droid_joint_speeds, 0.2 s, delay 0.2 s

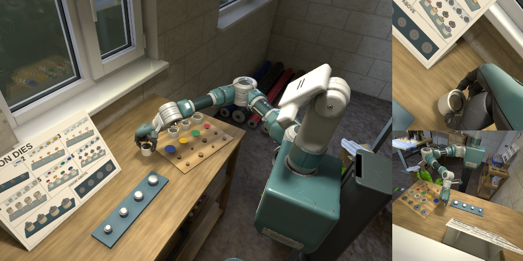R joints 87 46 -92 102 -124 64 -122, 609 -115 109, 0 -1 -100, 99 12 0, 23, tips 15 20 124, 15 73 125, 6 45 65, -10 42 58, -21 41 52. Torso joints 642. Base. Camera 118 525 889, 30 -70 -65, -90 -44 6

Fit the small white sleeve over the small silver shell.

[-0.01, -0.49, 0.01, -0.04, -0.09, 0.16, 0.21, 0.91, 0.000, 0.000, 0.000, 0.000, 0.000, 0.000, 0.000, 0.000, 0.000, 0.000, 0.000, 0.000, 0.000, 0.000, 0.000, 0.000, 0.000, 0.000, 0.00]
